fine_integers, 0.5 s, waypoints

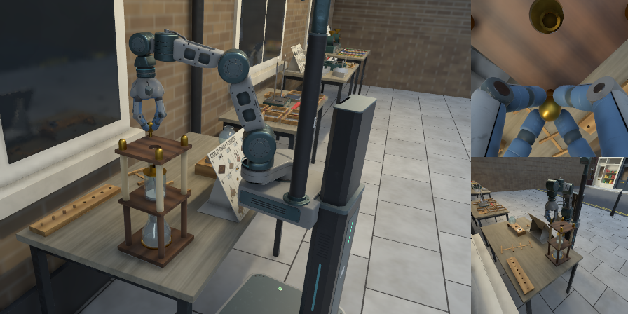R 420 334 419, -6 -1 -100, 100 3 -6, 19, tips 0 -18 157, 19 0 156, 0 20 157, -19 0 156. Base. Camera -442 1252 835, 46 -80 -39, -85 -52 6
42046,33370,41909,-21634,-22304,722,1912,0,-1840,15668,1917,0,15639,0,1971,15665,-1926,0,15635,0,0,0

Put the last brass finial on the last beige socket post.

42048,33282,41034,-21632,-22305,720,416,0,-1232,15355,1012,0,15170,0,999,15217,-1054,0,15253,11,1,-7
